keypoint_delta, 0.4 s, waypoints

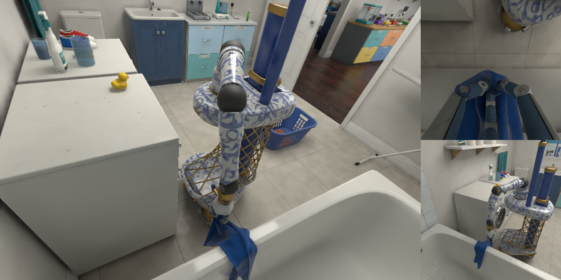R 144 884 476, 0 100 1, 100 1 -5, 5, tips 0 -6 147, 7 9 146, -11 6 147. Camera 1388, 8 66 75, 99 -12 0

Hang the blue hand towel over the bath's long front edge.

R500541501464499500536500496t500532476i467476467m538479465
